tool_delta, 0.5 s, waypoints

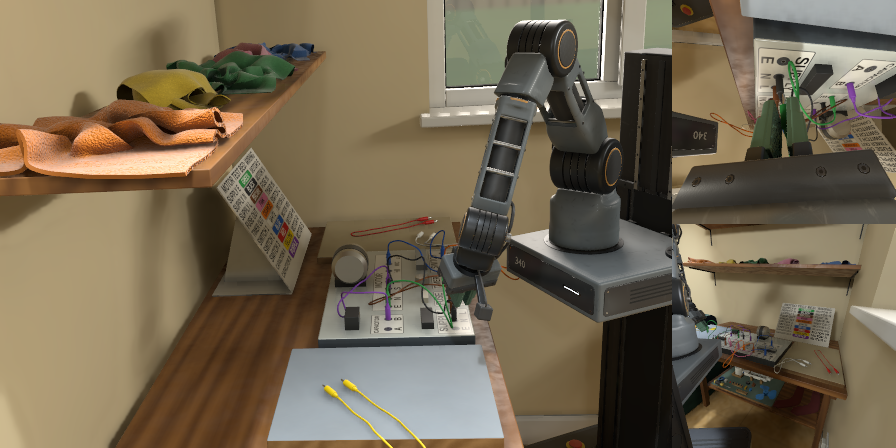R 197 563 1272, -13 84 53, -96 3 -28, 10. Base. Camera 676, -2 31 95, 100 6 0

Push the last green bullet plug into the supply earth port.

R512500517500500500491 B500500500
